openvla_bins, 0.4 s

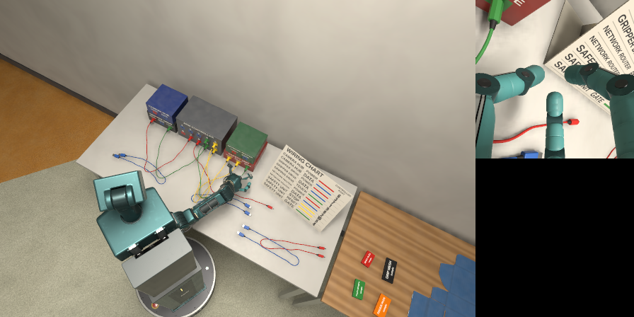R 57 117 1699, 70 -9 71, 68 39 -62, 24, tips 0 -21 153, 18 10 153, -18 10 152. Base. Camera 2449, 8 -46 -88

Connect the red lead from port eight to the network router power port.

144 149 124 124 153 180 43 128 128 128 128 128 128 128 128 128 128 128 128
